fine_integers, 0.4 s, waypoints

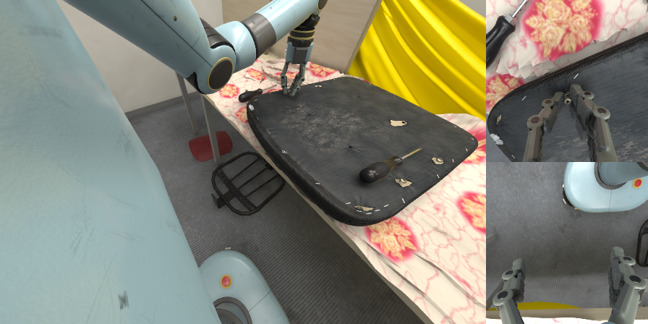R 217 -241 744, 0 0 -100, 0 100 0, 104. L 545 424 820, 0 -1 -100, 79 -61 0, 8. Camera 116 63 1104, 34 52 -78, 83 -55 0
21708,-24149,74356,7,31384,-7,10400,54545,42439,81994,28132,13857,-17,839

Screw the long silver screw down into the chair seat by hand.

21704,-24163,74350,3,31383,-3,10400,54547,42375,82041,30856,5839,-5,805
